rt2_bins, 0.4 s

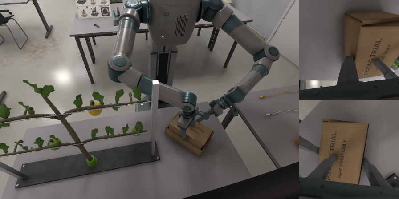R 651 -2 108, 2 20 -98, 69 -71 -13, 83. L 568 94 74, 0 -60 -80, 76 -52 39, 0. Camera 1071 -287 887, -66 10 -75, 14 99 1

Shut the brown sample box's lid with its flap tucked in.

0 130 127 115 121 121 128 62 128 128 128 128 128 128 255
